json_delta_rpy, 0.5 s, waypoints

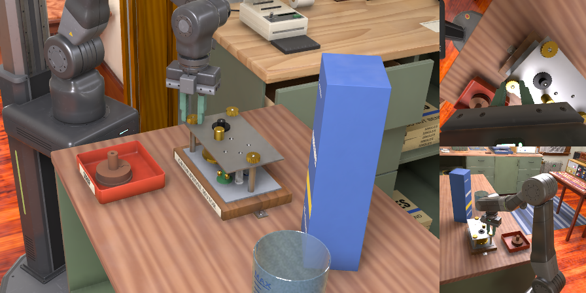R 514 -48 123, 0 0 -100, 93 36 0, 27. Base. Camera 1363 -1047 850, -52 68 -52, 78 63 3

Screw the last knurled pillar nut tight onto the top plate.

{"arm": {"position": {"x": -0.8, "y": 0.5, "z": 0.3}, "rotation": {"roll": -0.1, "pitch": 0.0, "yaw": -69.0}, "grip": 0.00}, "base": {"forward": -0.3, "left": -0.2, "turn_left": 0.0}}
